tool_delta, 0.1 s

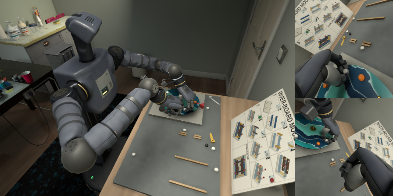R 77 557 545, 0 100 0, 93 0 36, 0, tips 21 44 80, 17 48 124, 6 44 75, -10 40 66, -23 39 60. L 181 666 696, 0 100 0, -66 0 75, 8, tips 15 -36 124, 24 -59 124, 6 -59 124, -10 -42 56, -22 -42 51. Base. Camera 742, -3 64 77, 100 5 0

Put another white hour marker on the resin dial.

R500500500t500500500i500500500m500500500r500500500l500500500 L499500506500500500492t502486495i499506498m500506498r500500501l500500500 B500500500
